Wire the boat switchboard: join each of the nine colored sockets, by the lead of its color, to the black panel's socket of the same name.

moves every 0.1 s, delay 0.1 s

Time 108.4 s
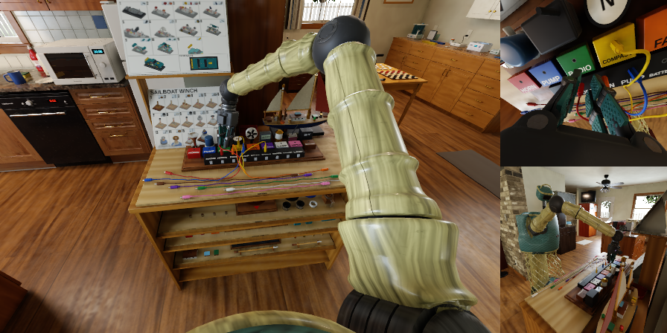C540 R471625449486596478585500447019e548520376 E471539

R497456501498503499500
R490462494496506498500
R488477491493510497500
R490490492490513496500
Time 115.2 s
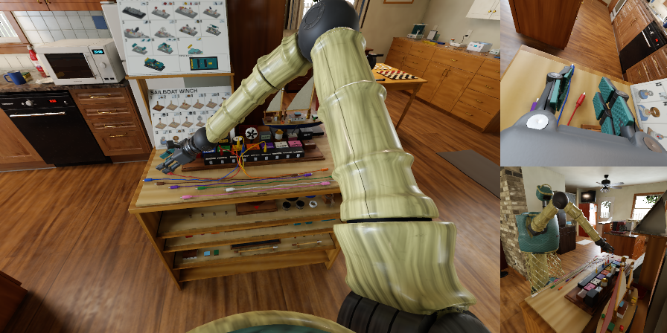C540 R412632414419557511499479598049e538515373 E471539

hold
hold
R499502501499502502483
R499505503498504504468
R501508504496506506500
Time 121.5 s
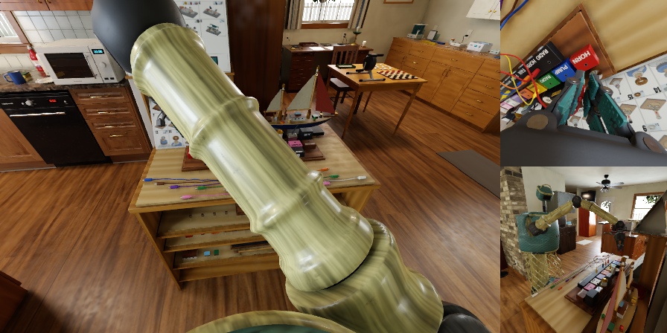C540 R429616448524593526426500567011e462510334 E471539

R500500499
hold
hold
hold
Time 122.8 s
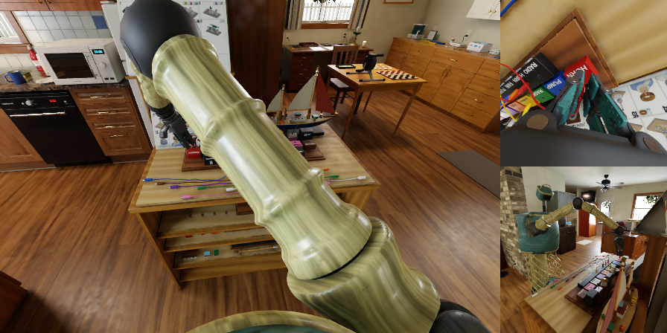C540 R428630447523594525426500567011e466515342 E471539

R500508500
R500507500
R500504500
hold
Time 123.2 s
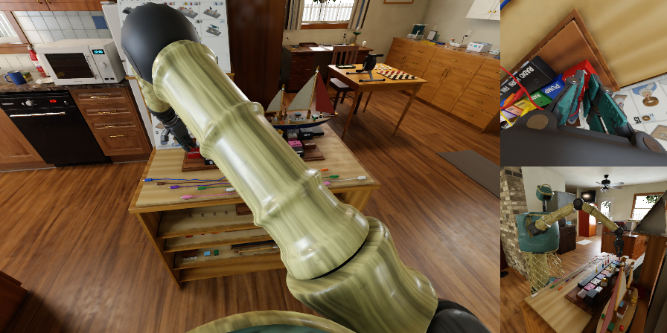C540 R428633447523594525426500567011e465516343 E471539

hold
R500505500
R500507500
R500507500497500502500
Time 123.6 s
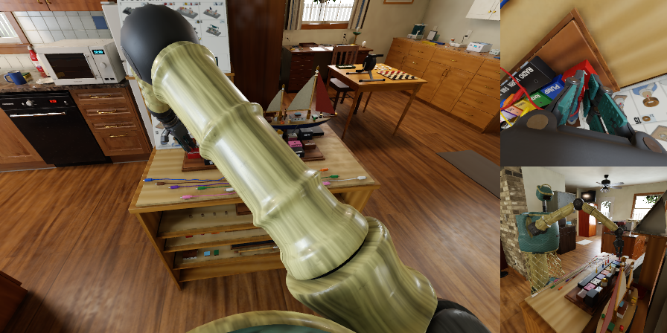C540 R428633448523594526426500567011e464517343 E471539

R500507500495500503500
R500507500494500505500
R500507500494500506500
R500507499495500505500
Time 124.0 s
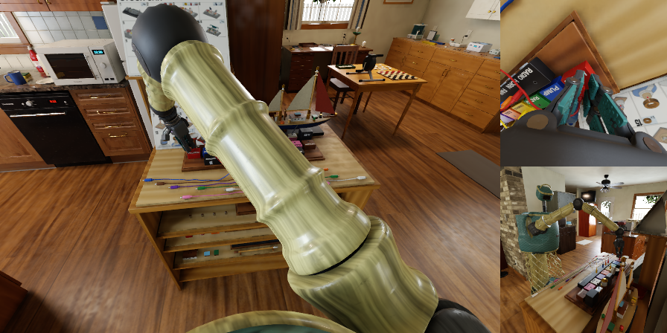C540 R428634448518596520426500567011e469517347 E471539

hold
hold
R499501499
R499498499
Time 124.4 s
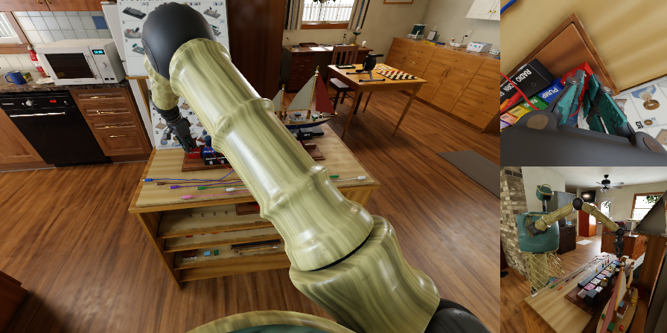C540 R428634448517597519426500567011e471516348 E471539

hold
hold
R499499498500500500510
R499499499500500500508
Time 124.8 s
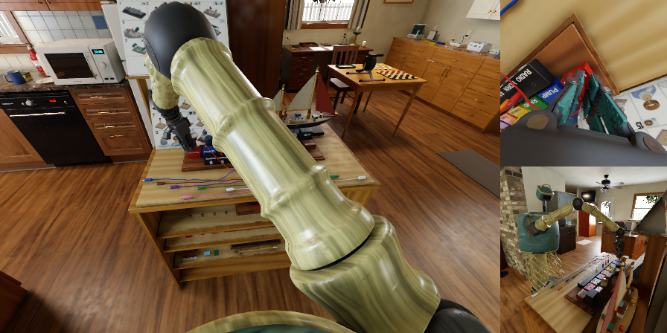C540 R428634447517597518426500567014e471516348 E471539

hold
R500498500
R499491498
R497479495
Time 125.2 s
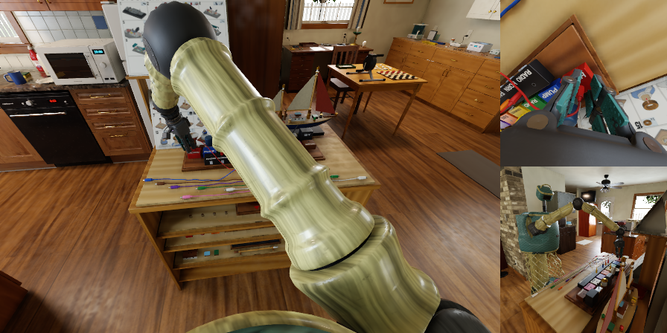C540 R428633447516597518426500567019e471515347 E471539

R494465493
R492458490499500501500
R489465487496501505500
R487477483493503510500
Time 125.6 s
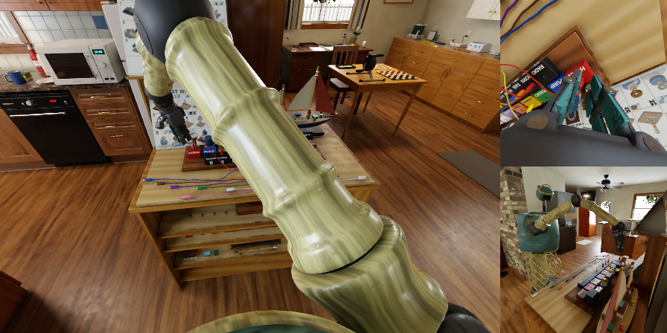C540 R424617443513598516427499568019e474507343 E471539

R486489482491503514500
R485496481491503516505
R484501480490504517500e534492517
R483504478490504517511e535495519
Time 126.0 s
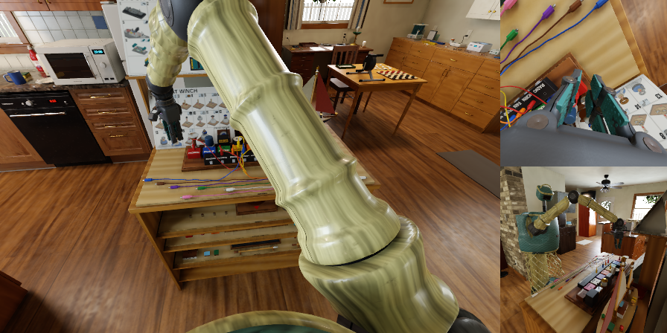C540 R418614435492600503431492572019e485501347 E471539

R483506477490504517500
R482508476490504517518
R481510475489504517500
R481512475489504517507
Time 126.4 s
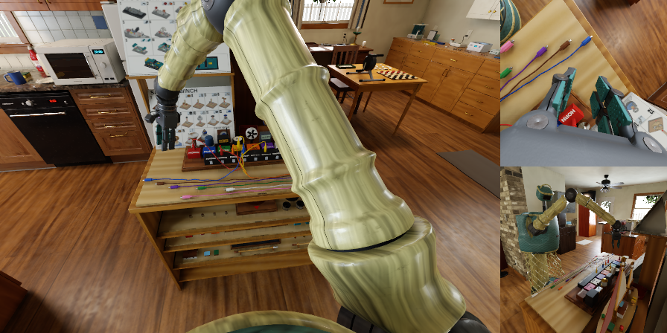C540 R410618425469594490438487577037e498501354 E471539

R482513476490504518500
R483513477490504518503
R483514478490504517500
R483514479490503517500
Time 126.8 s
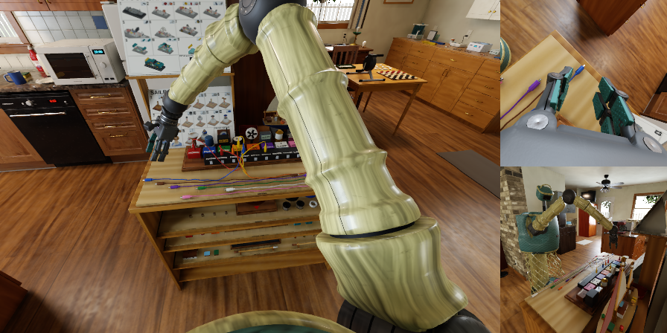C540 R402623415446582480446484583048e512507364 E471539

R484515480490503516500
R486514483491504515500
R488515486494503510500
R489516488497501506500
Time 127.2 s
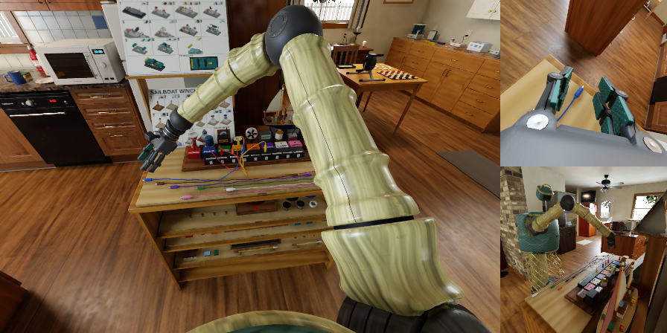C540 R396629407430567474453485587048e522520374 E471539

R492510492
hold
hold
hold
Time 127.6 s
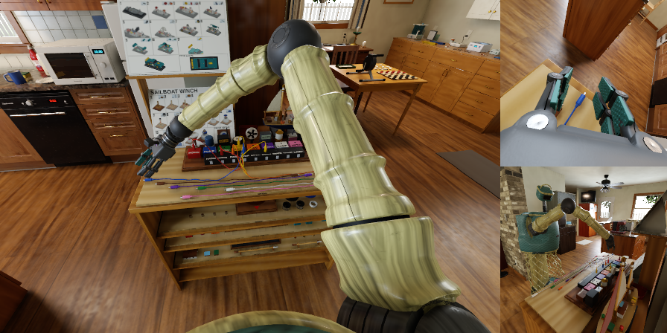C540 R394632405429565474453484587048e523523376 E471539

hold
R499501500
hold
hold
hold
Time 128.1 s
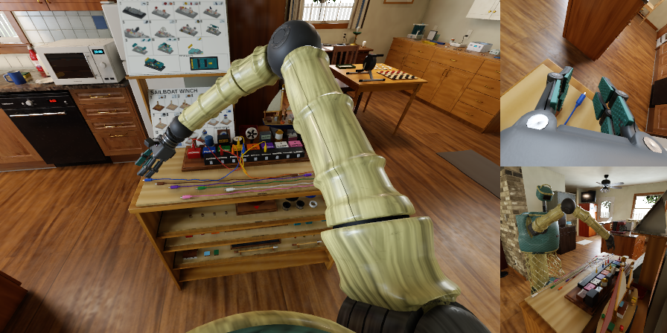C540 R394632406429565474453484587048e523524376 E471539

R500502500498503502484
R500505502497505504469
R501509504495507506500
R500510505493509508500
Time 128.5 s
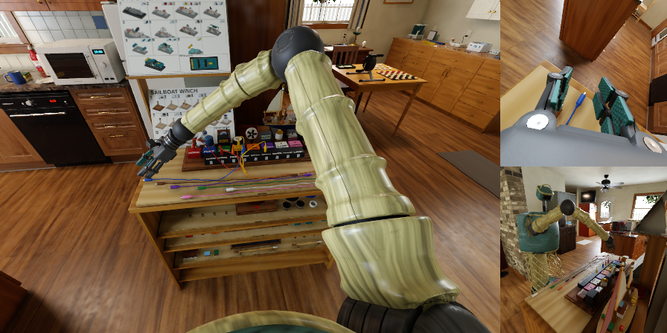C540 R394633406425562475458485590048e525526378 E471539

R500512506491512510500
R501513506491513511500
R501513506491512511500
R501512506492511510500
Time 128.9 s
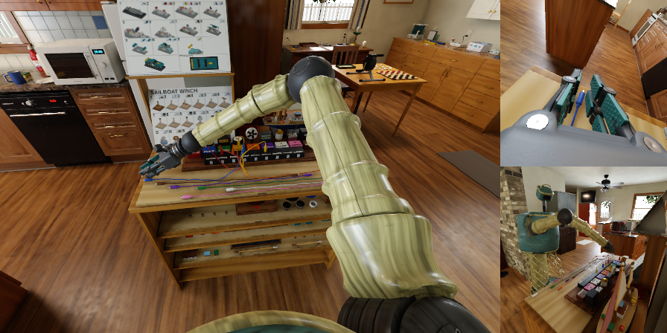C540 R394639409413546483478494597017e541547386 E471539

R500511504494509509500
R500511503495507507500
R499512502497504504500
R498513501499502502500
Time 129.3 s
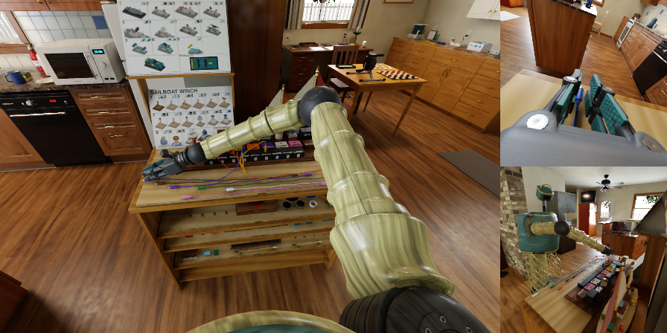C540 R394644410408537489488500599017e549561389 E471539

R498508499
hold
R500502499
hold
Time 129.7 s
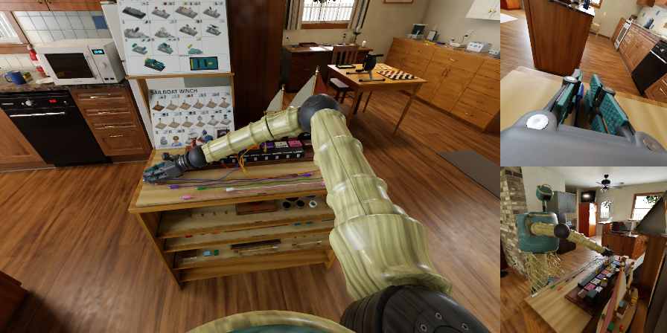C540 R394646411407535490489500599017e550567390 E471539

R500502499500500499492
R500502499500500499492
R500502500500500500486
hold
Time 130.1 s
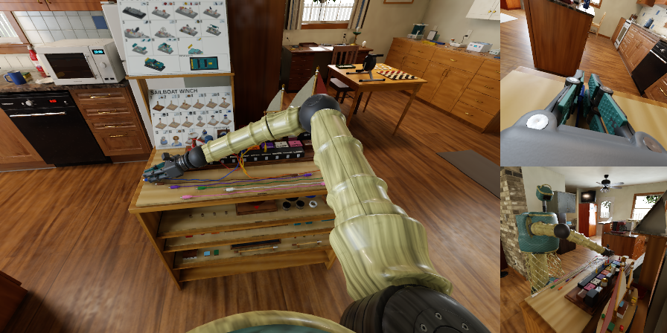C540 R394646411407535490489500599011e550567390 E471539

hold
R500502500500500499500
hold
hold
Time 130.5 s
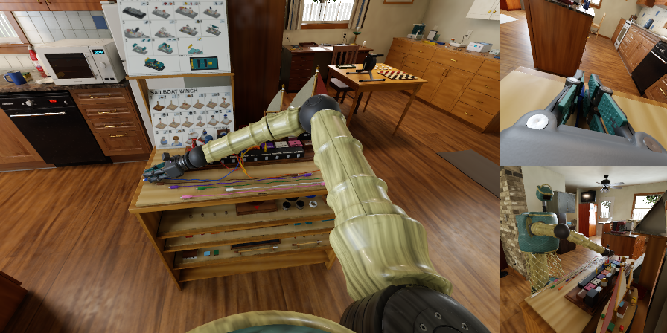C540 R394646411407535490489500599011e550567390 E471539

R501493497501499498500
R502484494502499496500
R504479491504497492500e490452493
R508480491506495487500e480435488
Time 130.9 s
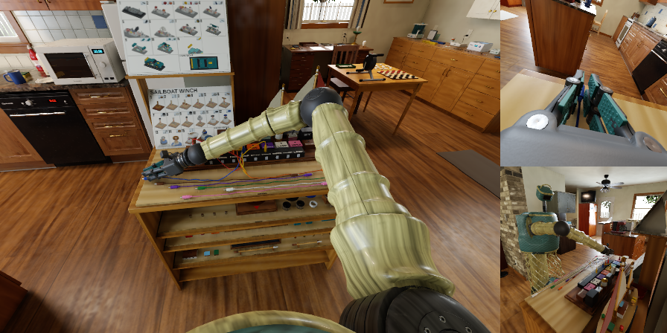C540 R395641408409541489487498599011e549557388 E471539

R512480493507494484500e473423481
R515480497508493483500
R518479500508493483500
R520479503508494483500
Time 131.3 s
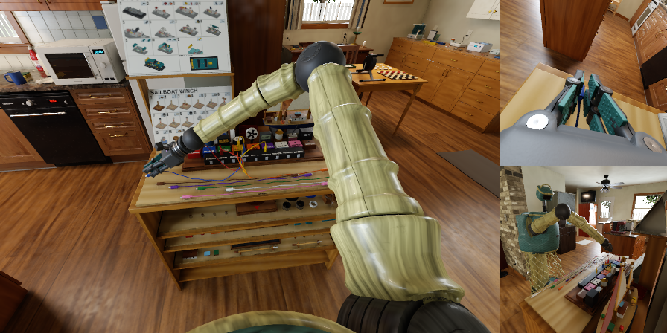C540 R400634407420558487478491597011e541534382 E471539

R523479506509494482500
R525479508509493482500
R526479510508493482500
R527480511508494483500
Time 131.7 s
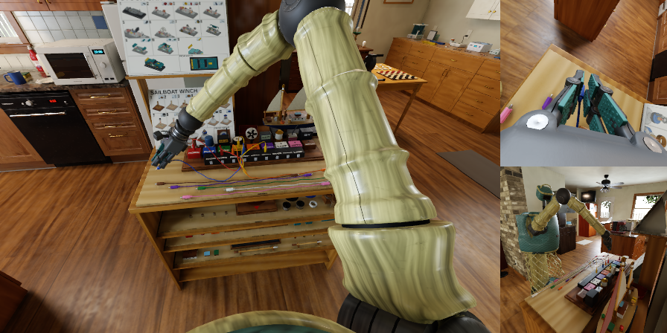C540 R412624410440579489465486593011e523502363 E471539

R528480514509494483500
R528481515509494483500
R528482518508494482500
R527484519508494482500
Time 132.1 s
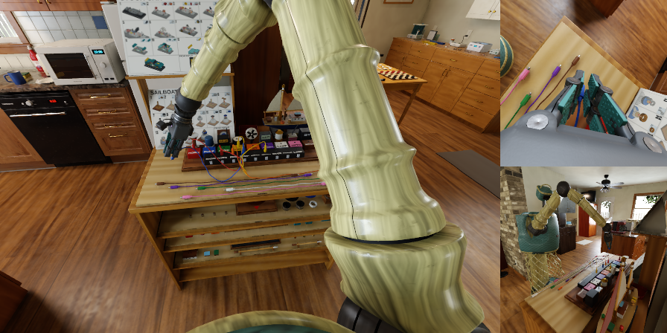C540 R424616417461592495453485587011e511489349 E471539

R526486521508493483500
R526486522509493483500
R525489523509494483500e471498482
R523491524509494483500
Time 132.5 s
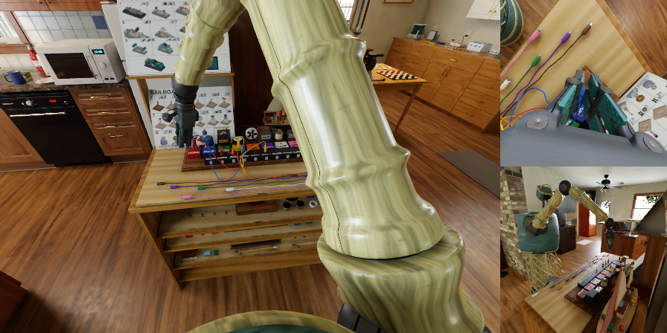C540 R436611426484599504442487580011e500486340 E471539

R521494526509494483500
R518496527509494483500
R515499527509494483500
R512502528508494483500
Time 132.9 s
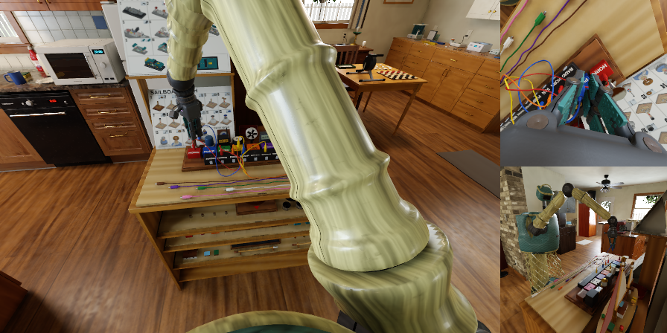C540 R444609437507599516432493573011e487490336 E471539

R508506530508494485500
R505510531507495487500
R503515523505497491500
R500517512503498495500
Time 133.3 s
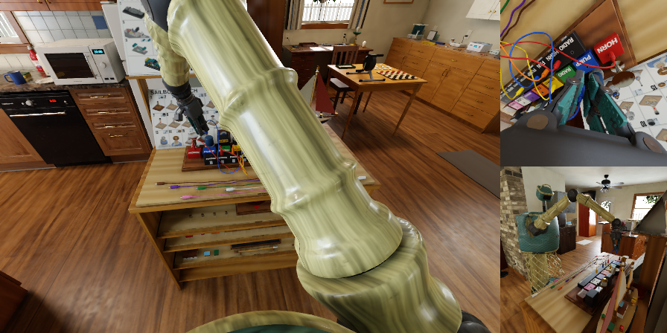C540 R447613449523594525427500568011e476500338 E471539

R500511504
R500503501
hold
hold
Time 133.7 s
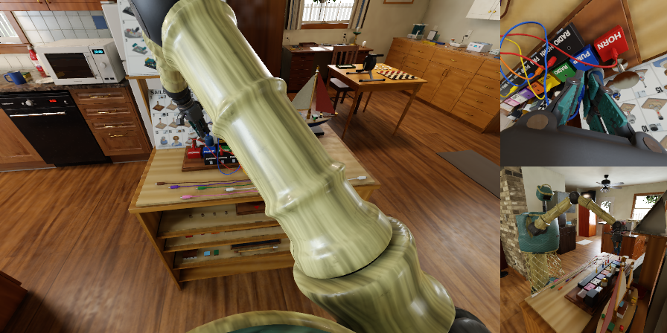C540 R446616451524593526426500567011e474502339 E471539

hold
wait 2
R499507499
R499516498499500501500
R498524498
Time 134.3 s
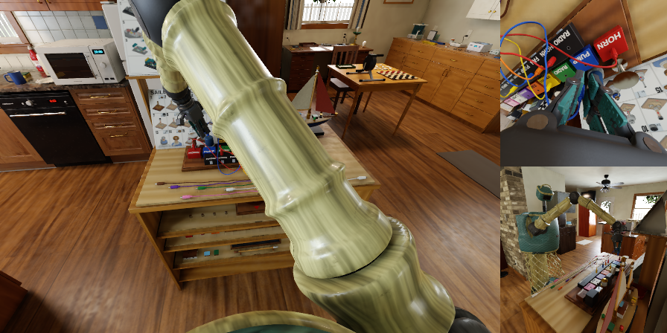C540 R446618450524593526426500567011e473504340 E471539

R498526499
R499524499
R500519499e500508507
R500514499e501506506
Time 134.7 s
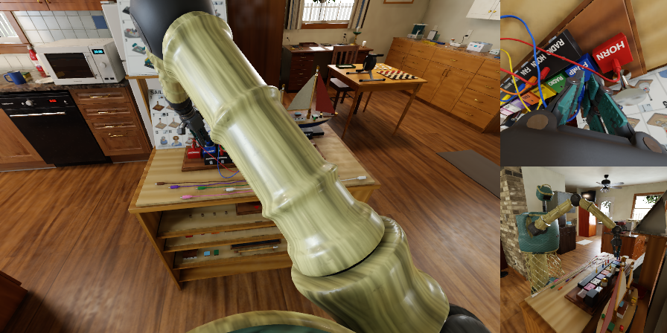C540 R446628450524594525426500567011e472509343 E471539

R500510500e499505504
R500508500e498504502
R500507500
R500506499
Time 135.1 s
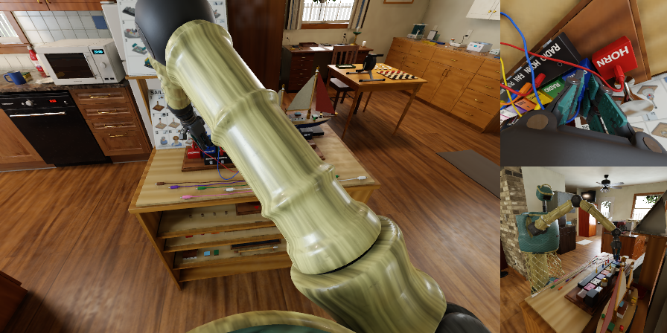C540 R446632450523594526426500567011e471510344 E471539

hold
hold
hold
R500506499
R500508499499500501500
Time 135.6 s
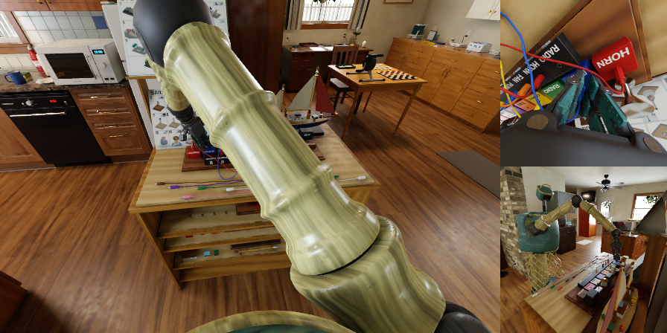C540 R446633450524594526426500567011e471511344 E471539

R500508500497500502500
R500508500495500504500
R500509500493500505500
R500508499493500506500
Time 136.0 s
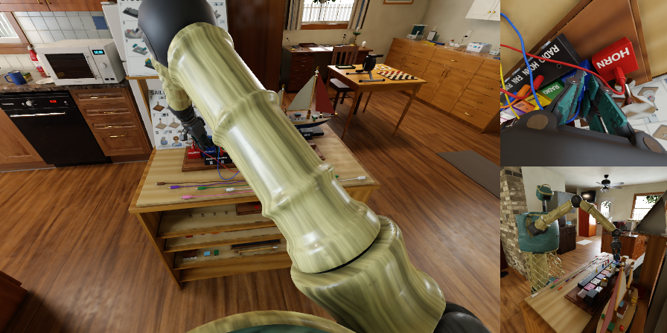C540 R446634450521595524426500567011e475511347 E471539

hold
R500506499497500503500
hold
hold
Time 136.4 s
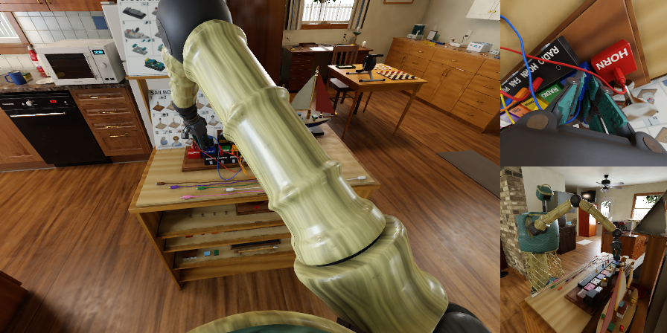C540 R446634450517597519426499567011e478510349 E471539

R500502499
R500499499
R500498499
hold
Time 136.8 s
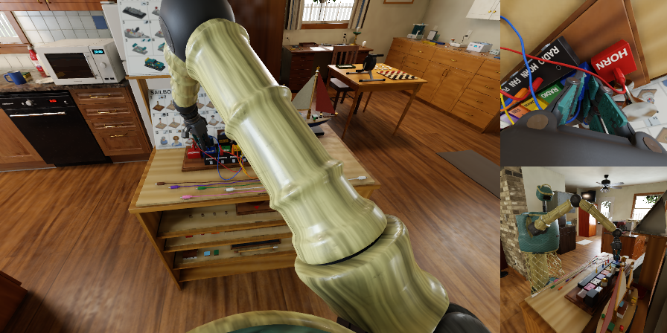C540 R446634450516597518426500567011e479510349 E471539

hold
R499499499500500499510
R499499499500500499508
R500500499
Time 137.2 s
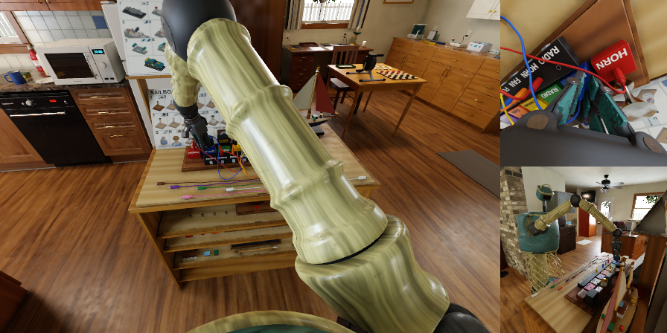C540 R446634450517597518426500567015e478510349 E471539

R500498499
R499490498
R496479496
R494466493
